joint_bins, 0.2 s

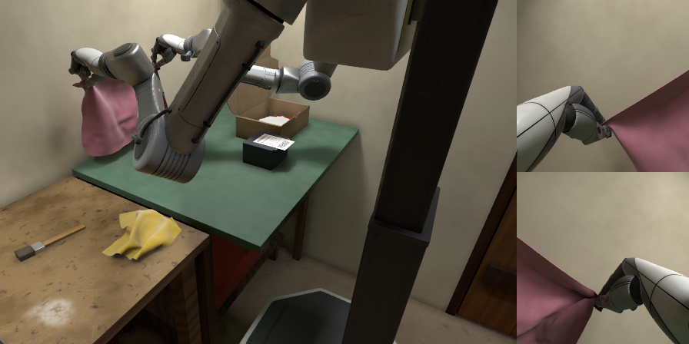R joints 22 15 -29 92 -32 -42 56, 753 -151 1073, 65 0 -76, 76 1 65, 0, tips 18 48 135, 17 63 135, 7 49 67, -11 47 60. L joints 25 19 -36 91 -35 -47 66, 753 130 1075, 66 0 -76, -76 0 -66, 0, tips 17 -44 135, 18 -55 136, 7 -49 68, -11 -47 60. Torso joints 913. Base. Camera -127 728 1350, 41 -76 -50, -87 -49 3

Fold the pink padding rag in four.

122 127 127 127 126 130 130 0 126 120 133 126 136 132 128 128 128 128 128 128 123 127 126 126 127 129 129 0 128 128 128 128 128 128 128 128 128 128 128 128 129 128 128 128
